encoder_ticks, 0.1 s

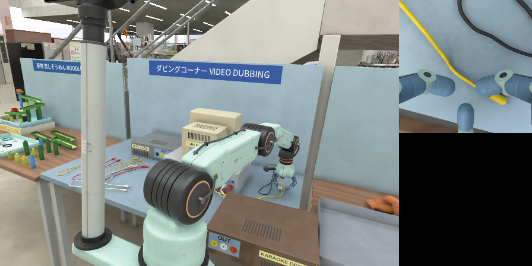R joints 14 73 32 2 65 -10, 687 -172 31, 6 -1 -100, 99 -8 7, 25, tips 0 -21 132, 18 10 133, -18 11 132. Torso joints 295. Base. Camera -430 -239 622, 87 41 -29, 44 -90 4
2205,2878,2417,2071,2782,1938,25,0,-21,132,18,10,133,-18,11,132,295,0,0,2048

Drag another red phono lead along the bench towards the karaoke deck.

2205,2872,2408,2071,2798,1939,25,0,-21,133,18,10,132,-18,10,132,295,0,0,2048
